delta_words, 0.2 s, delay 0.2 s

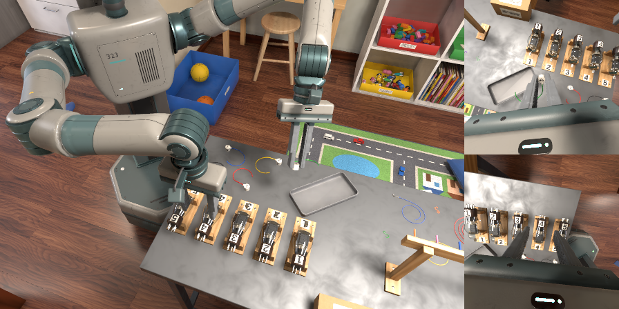R -81 645 351, 0 100 0, -94 0 33, 59. L 166 651 490, -7 88 -48, -99 -11 -6, 17. Camera 817, 0 78 62, 100 1 0

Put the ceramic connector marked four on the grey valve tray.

R up 3 L right 45 down 34 near 4 tipaway 5 cw 9 tipright 16 close 8
